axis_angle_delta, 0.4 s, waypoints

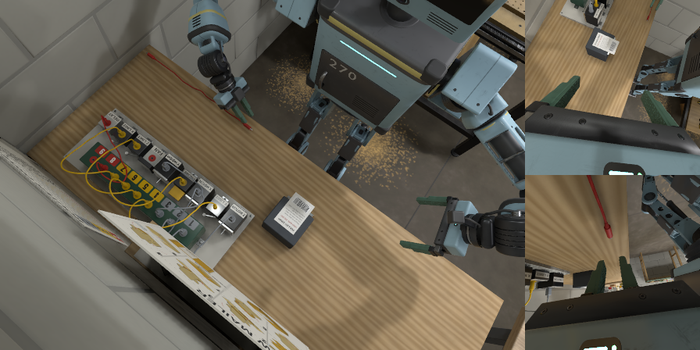R 301 -240 78, 4 69 -72, -100 3 -2, 25. L 385 327 338, 10 -58 -81, -99 -16 -1, 110. Base. Camera 775 92 1140, -30 -14 -94, -60 79 7

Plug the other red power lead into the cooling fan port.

right position: -0.2 -0.3 -6.6; rotation: 0.18 0.98 -0.05 1.5
left position: 0.0 0.0 0.0
base: 0.0 0.0 0.0
